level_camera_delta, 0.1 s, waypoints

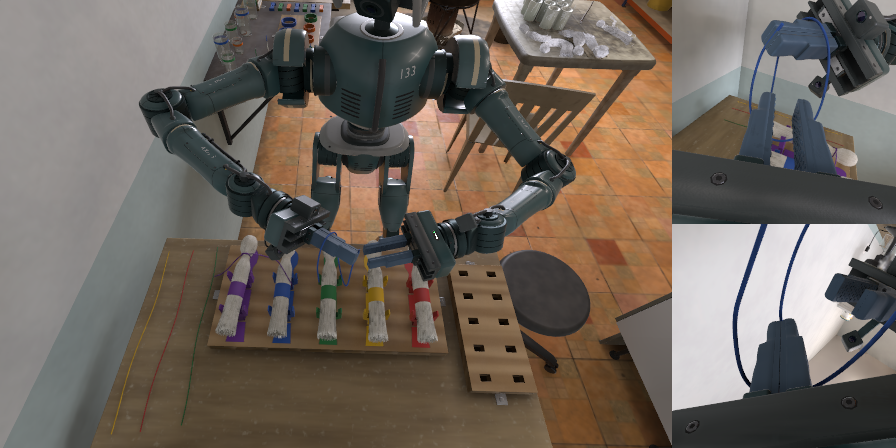R 31 442 245, 84 0 -55, 45 57 69, 0. L 72 486 268, -97 0 -24, -24 1 97, 16. Base. Camera 771, 2 83 56, 100 -2 0

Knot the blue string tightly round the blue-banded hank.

R498501499500507500500 L501499506500498500500 B501500500
